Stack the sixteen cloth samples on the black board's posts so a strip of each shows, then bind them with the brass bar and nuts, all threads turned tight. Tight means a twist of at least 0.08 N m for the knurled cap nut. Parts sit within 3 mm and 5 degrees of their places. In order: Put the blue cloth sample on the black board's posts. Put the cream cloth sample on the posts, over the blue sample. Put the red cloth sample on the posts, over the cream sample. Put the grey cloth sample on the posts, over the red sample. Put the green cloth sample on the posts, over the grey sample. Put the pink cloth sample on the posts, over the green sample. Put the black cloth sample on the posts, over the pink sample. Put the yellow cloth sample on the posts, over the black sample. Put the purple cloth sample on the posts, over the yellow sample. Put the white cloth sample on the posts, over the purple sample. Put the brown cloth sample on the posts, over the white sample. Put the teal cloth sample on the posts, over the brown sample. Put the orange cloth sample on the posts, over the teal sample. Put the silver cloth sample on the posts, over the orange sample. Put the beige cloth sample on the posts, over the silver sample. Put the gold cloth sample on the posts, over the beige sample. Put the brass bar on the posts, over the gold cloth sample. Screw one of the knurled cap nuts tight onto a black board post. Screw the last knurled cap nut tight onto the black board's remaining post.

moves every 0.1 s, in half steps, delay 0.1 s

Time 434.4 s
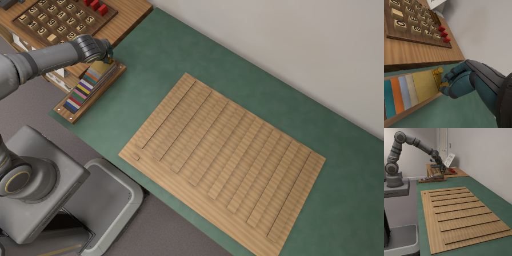C570 R431689388499600499515501599009t512528604i518548606m503551605e395607303

R499500502501592498500
R499502502500594500500
R502500501498600499500e412520551
R504498500498608496500
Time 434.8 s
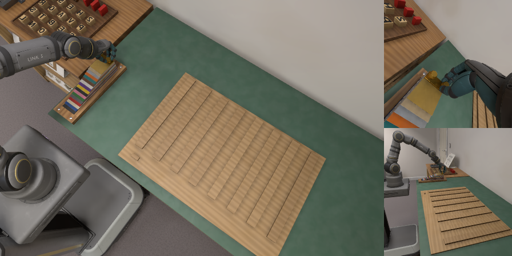C570 R431689388498600501567501575009t513528604i518548605m503551605e384607305

R506498501498618496500
R506498501498626496500
R504496500498630496500
R503498499497630498500
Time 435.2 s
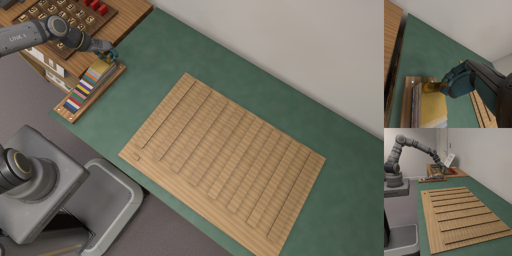C570 R432689389499600501600501502009t514527604i518548605m503550605e367618321

R503498499498628499500
R504498498498628499500
R504498498500628500500
R502500497498608499500
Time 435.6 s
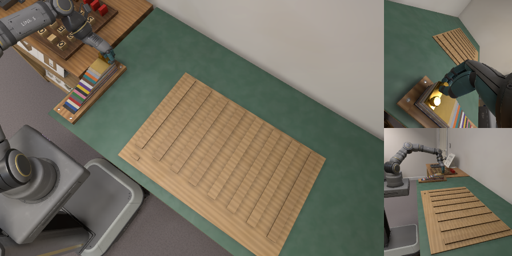C570 R432689389500600501572500431009t513527604i518547605m503550605e372634337

R502500497499568502500
hold
hold
hold
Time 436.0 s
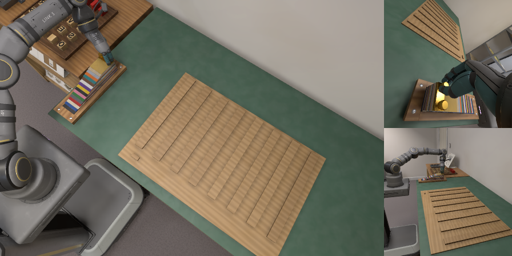C570 R432689388500600500549500413009t513527604i518547605m503550605e380641341

R500498500500506500500t501507498i499495498m500497499
R500498500500504500500t500503499i500498499m500499499
R500498500500466500500t500499500i500501500m500501500
R500498500500420500500i500501500m500501500
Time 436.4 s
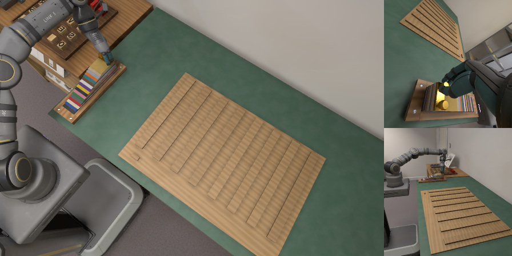C570 R432689388500600500547500412010t513527604i518548605m503551605e381641341

R498496499500384500500t500498500i500502500m500501500
R498498499500372500500t500497500i500502500m500502500
R498498499500368500500t500495500i500505500m500505500
R498500499501368498500t500496500i500506500
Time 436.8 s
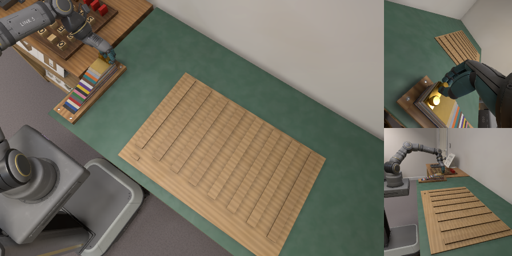C570 R432689389499600500591501459015t513525604i518551605m503553605e369629333

R497500498501368498500t499498500
R497502498501370498500
R497502498500372500500
R499502497502374501500
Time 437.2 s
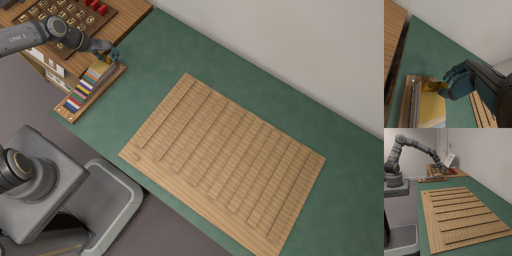C570 R431689389500600500593501536023t513522604i518556605m503557606e369614317

R499498497502384501500
R502494497503396499500
R504492498503406499500
R504494498503406499500
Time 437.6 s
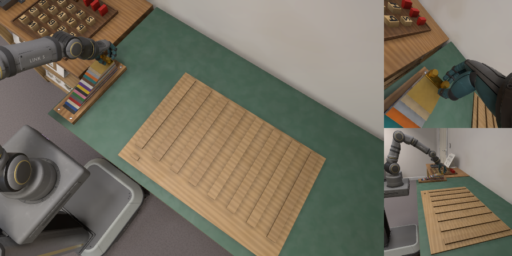C570 R431690388500600498544502590023t513522604i518556605m503557606e388606303

R503494499503400499500
R502496501503392502500
R502496501503382502500e566532530
R503496499502374504500
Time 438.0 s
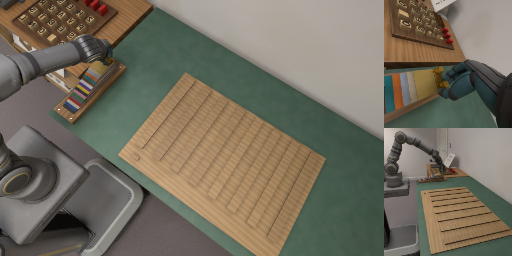C570 R431689388501600499482501598023t513522604i518556605m503557606e399609304

R503498499501370503500
R504498498501368503500
R504500498501370503500
R505500496502370501500
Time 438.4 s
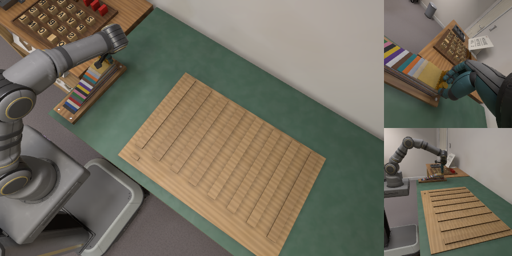C570 R431689388501600500424501564023t513522604i518556605m503557606e408616311

R505502496500370500500
R504504498499394502500
R503504499497436501500
hold
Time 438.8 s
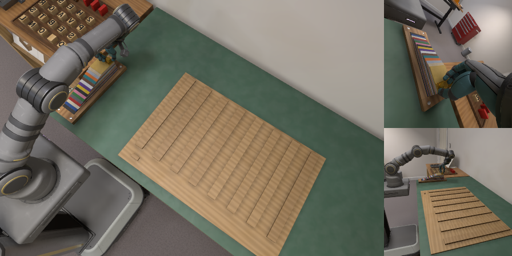C570 R432689388500600501400500499023t513522604i518556605m503557605e416633324

hold
hold
R501500498500500500500
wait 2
R501498498500494500500t500505500i500495500m500495500
R500498500500490500500
